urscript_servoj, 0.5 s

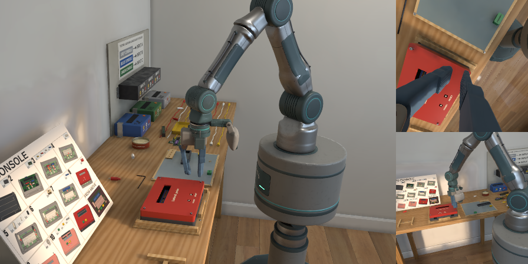R joints -23 25 116 0 39 -57, 469 182 82, 0 0 -100, -98 18 0, 22. Torso joints 130. Base. Camera 745 1328 660, -22 -91 -35, -98 22 4
servoj([-0.3959, 0.4386, 2.0260, -0.0059, 0.6772, -0.9863])
rq_move(193)
set_torso([0.130])
set_base([0.000, 0.000, 0.0000])

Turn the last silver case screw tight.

servoj([-0.3363, 0.4784, 1.9468, -0.0036, 0.7098, -1.4364])
set_base([0.000, 0.000, 0.0004])
